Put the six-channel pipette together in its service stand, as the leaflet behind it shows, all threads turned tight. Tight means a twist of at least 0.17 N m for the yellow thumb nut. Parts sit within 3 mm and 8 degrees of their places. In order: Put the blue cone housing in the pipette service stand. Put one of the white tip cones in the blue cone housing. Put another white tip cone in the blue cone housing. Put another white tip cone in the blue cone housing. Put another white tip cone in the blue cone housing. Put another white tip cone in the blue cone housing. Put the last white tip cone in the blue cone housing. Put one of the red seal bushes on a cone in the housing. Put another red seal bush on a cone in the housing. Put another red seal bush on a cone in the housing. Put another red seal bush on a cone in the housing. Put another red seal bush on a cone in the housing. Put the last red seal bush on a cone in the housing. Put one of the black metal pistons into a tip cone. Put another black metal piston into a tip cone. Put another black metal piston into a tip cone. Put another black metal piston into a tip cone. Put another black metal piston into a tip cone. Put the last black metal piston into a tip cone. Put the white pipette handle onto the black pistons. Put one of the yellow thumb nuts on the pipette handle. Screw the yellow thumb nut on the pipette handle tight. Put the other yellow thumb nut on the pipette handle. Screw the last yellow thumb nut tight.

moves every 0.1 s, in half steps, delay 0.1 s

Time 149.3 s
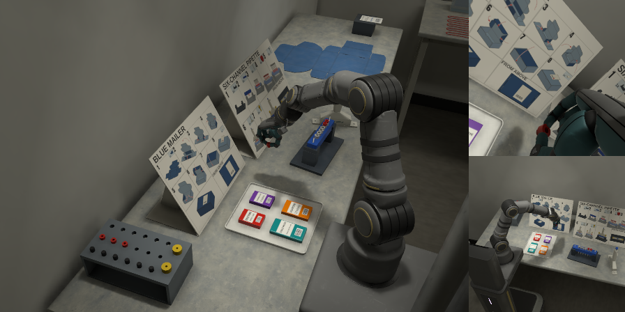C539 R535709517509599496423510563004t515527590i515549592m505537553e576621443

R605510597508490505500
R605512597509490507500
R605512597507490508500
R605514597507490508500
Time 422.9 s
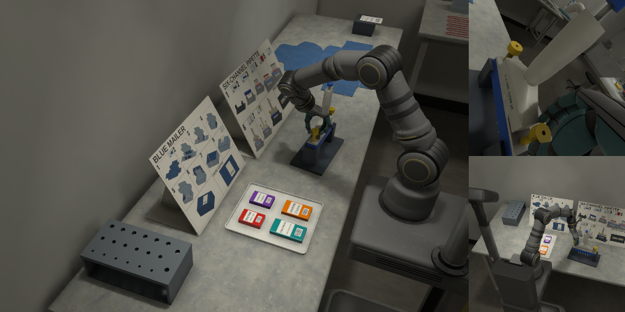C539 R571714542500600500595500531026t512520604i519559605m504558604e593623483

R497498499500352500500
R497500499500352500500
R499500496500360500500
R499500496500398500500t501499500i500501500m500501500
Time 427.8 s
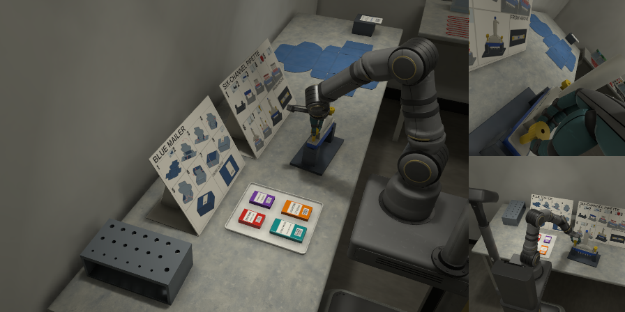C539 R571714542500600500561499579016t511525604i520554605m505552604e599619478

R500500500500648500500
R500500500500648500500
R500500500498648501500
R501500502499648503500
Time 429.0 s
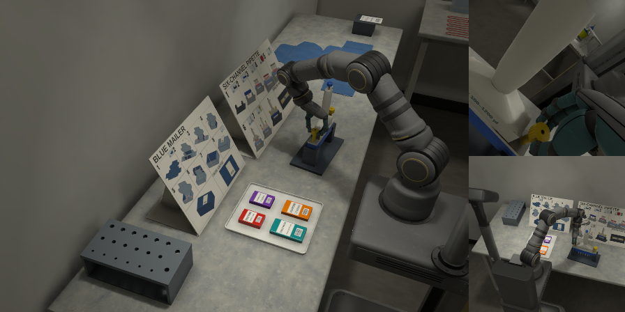C539 R571714542500600500593500464020t511522604i521555605m505554605e587632491

R500498500499356498500t501496500i500505500m500507500
R498498501499352498500t501496500i499503500m500505500
R498498501501352497500t502497500i499502500
R498500501502352499500t501499500i499502500
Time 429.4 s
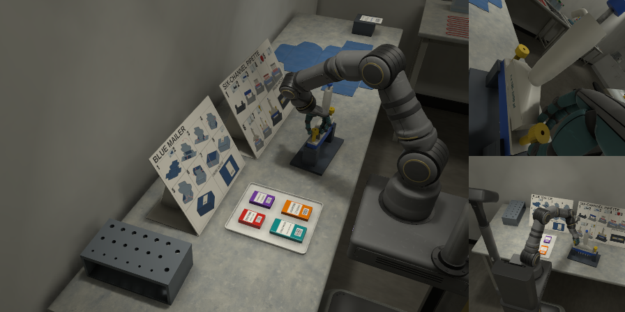C539 R571714542500600500591500542029t512518604i520559605m506560605e595622481

R499500498500354500500
R499500498499354498500i500503501
R499500496499378498500i500501500
R499502496500420500500
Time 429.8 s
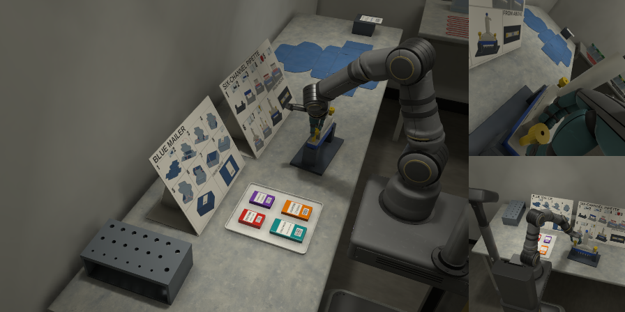C539 R571714542501600501531499595031t512517604i520561605m505560605e607615473

hold
hold
R498500501
hold
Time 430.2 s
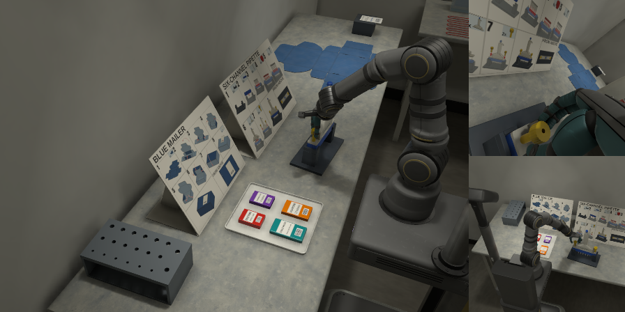C539 R571714542500600501507499600031t512517604i520561605m505560605e610614472

Rt500503500i500499500m500498500
Rt500508500i500493500m500492500
Rt500511500i500489500m500490500
Rt500503500i500499500m500499500
Rt501511497i499498499m500497498
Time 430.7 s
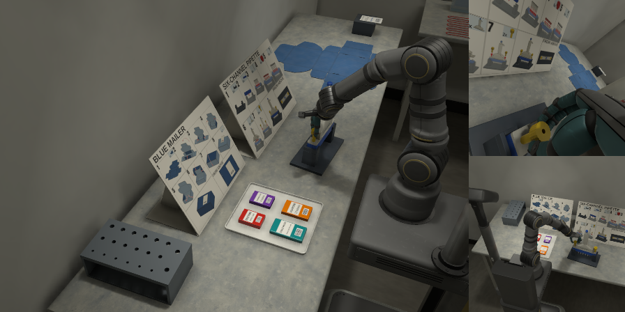C539 R571714542500600501507499600019t513523605i520555605m506555606e610614472

R500502500t503522491i499492497m499491495
R501502502500506500500t503528487i498487495m499487493
R501500502500534500500t503525489m499487494
R499500503500566500500t503527488i498485495m499484494
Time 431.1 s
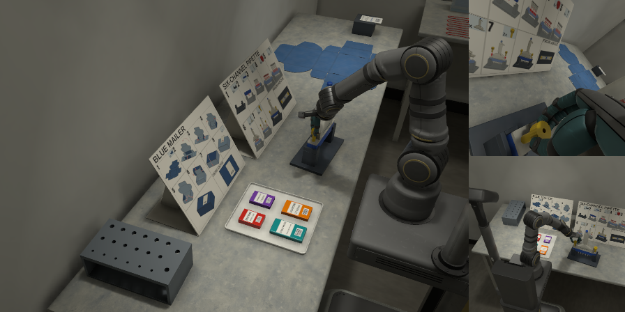C539 R571714542500600501509499600016t513526604i520555604m505555604e609614472

R499500503500588500500
R501500502500600500500i499486496m500485494
R501500502500604500500t503528487i498487496m501487494
R501500502500606500500
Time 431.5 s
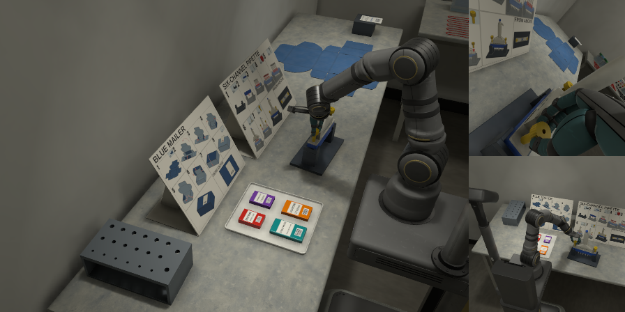C539 R571714542500600501553499585016t513526604i521554605m504554605e601618477

R500500500500606500500e447538546
R500500500500606500500
R500500500498606501500
R500500500498606501500
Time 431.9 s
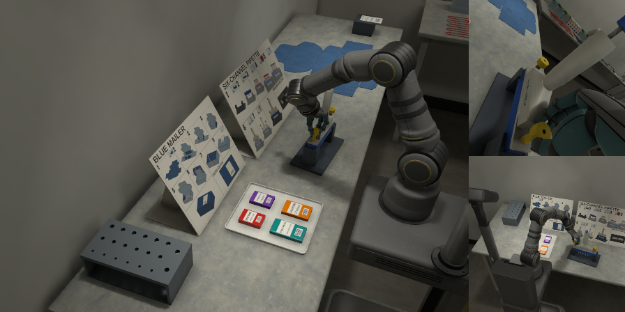C539 R571714542500600501591500541016t510526604i520554605m505555605e592624484

R500500500498606501500
R500500500500604500500
R500500500500604500500t509527488m499484493
R500500500500598500500
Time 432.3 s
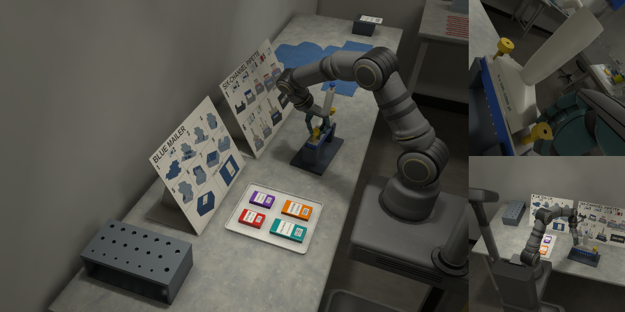C539 R571714542500600500598500482015t507527603i520553605m505556605e587631491

R499500498500572500500t512527487
R499500498
hold
hold
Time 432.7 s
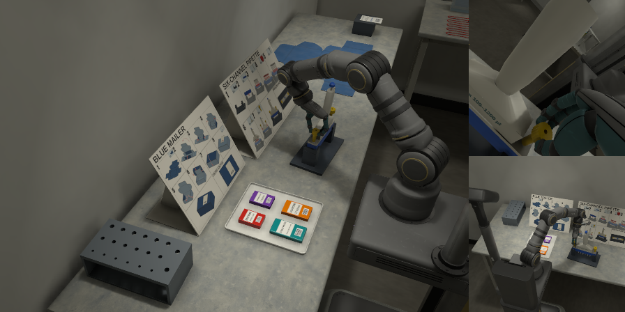C539 R571714542500600500585500447014t507527603i521553605m505555605e586635495

Rt513527488i497487495m500483492
hold
R500500500t514527488
hold
Rt514528487
